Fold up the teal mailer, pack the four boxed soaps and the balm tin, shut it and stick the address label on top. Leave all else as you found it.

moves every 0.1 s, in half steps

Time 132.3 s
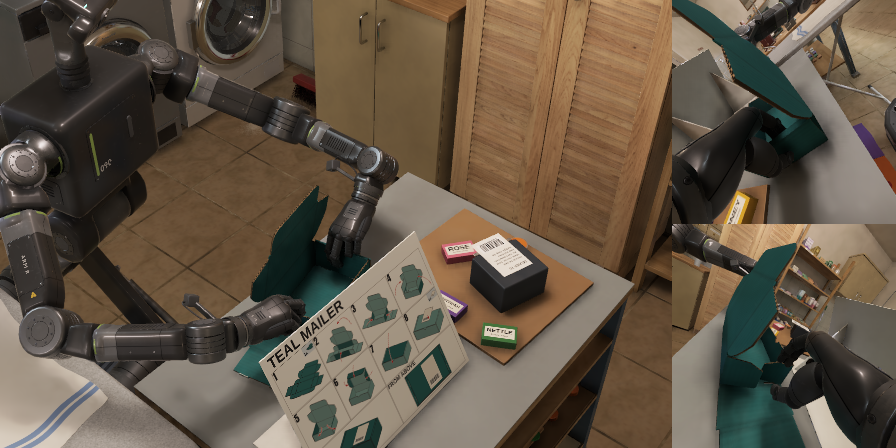C541 R473832560533586539571450549036t515521624i524572625m507573625r490540566l479539560e365815540 L500843615490598481552521583007t515464623i524441625m507442624r490456555l478458551e470808700

R538480543463474485500
R533488551480490500500
R522514542494498503500 Lm500512494
R510542521502500498500e503518514
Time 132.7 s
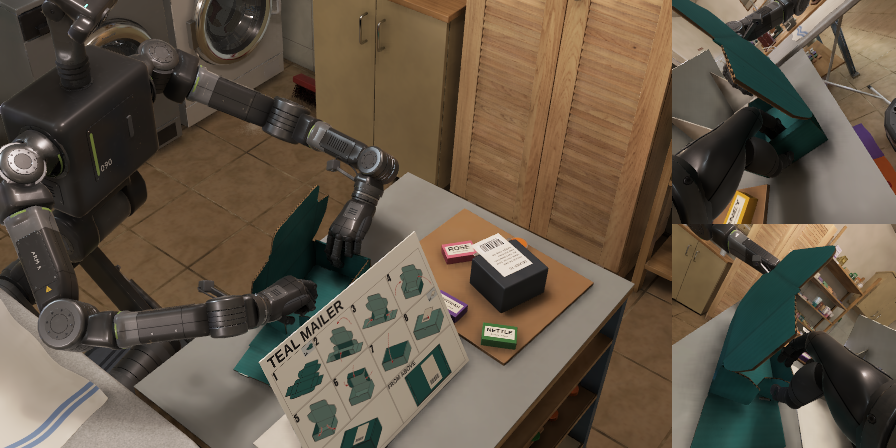C541 R479833568533589531565455561036t515521624i524572625m507573625r490540566l479539560e373812543 L500843615490598481552522583007t515464623i524441625m505442624r490456555l478458551e470808700

R501562506505500494500
R498560502507502493500
R495540494506502495500
R491514487
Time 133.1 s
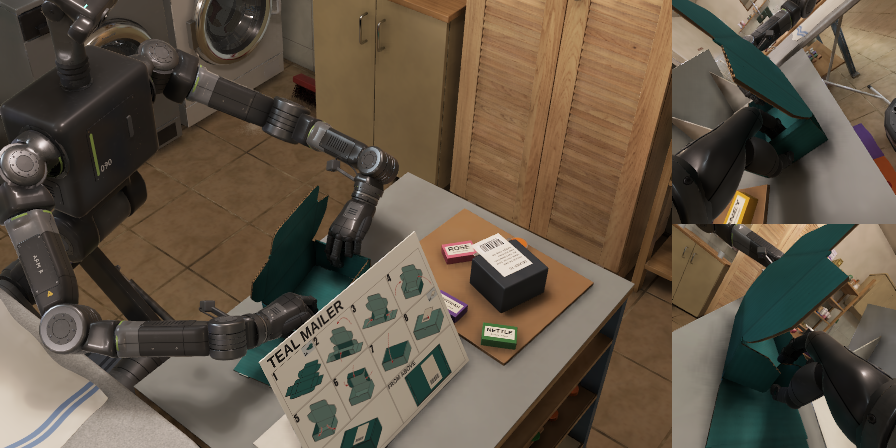C541 R478843568537587534564450559036t515521624i524572625m507573625r490540566l479539560e372818546 L500843615490598481552521583007t515464623i524441625m506442624r490456555l478458551e470808700

R488498479
R486498479
R491498487
hold
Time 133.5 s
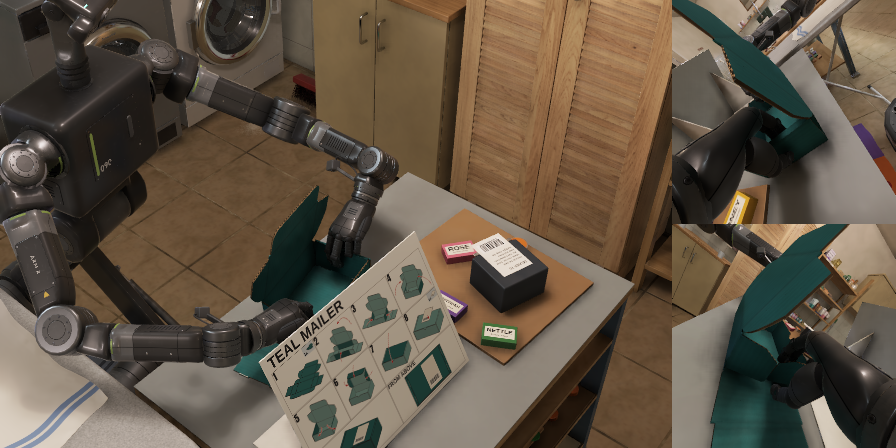C541 R476843564537586534564450558036t515521624i524572625m507573625r490540566l479539560e370818545 L500843615490598481552521583007t515464623i524441625m506442624r490456555l478458551e470808700

hold
R500498502
hold
R500482504
R501454506 L498508504
